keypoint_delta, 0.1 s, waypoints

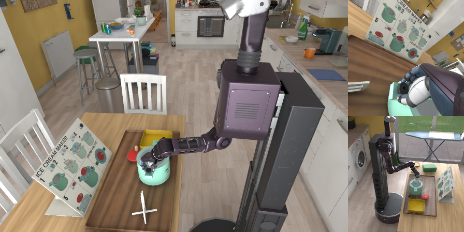R -135 800 736, 0 100 0, -84 0 54, 22, tips 12 21 104, 20 55 106, 6 55 105, -8 34 55, -18 33 50. Base. Camera 956, -1 56 83, 100 2 0

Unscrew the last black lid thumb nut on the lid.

R500500499490500519510500483t501515497i499491498m499493497r500500497l500500498 B500501500
